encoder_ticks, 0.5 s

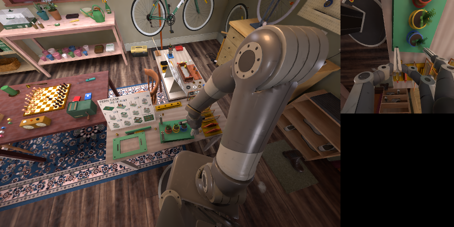R joints -13 23 13 141 -52 25 37, 388 103 181, 9 -15 -98, 91 42 2, 12, tips 0 -19 175, 30 95 176, 0 17 177, -30 96 176. Torso joints 891. Base. Head 16 58. Camera 6 176 945, 50 15 -85, 28 -96 0
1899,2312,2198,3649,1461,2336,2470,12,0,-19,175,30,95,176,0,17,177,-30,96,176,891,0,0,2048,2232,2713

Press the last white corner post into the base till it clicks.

1864,2321,2159,3662,1417,2286,2539,0,0,1,166,30,95,176,0,-16,160,-30,96,176,891,0,0,2048,2230,2713
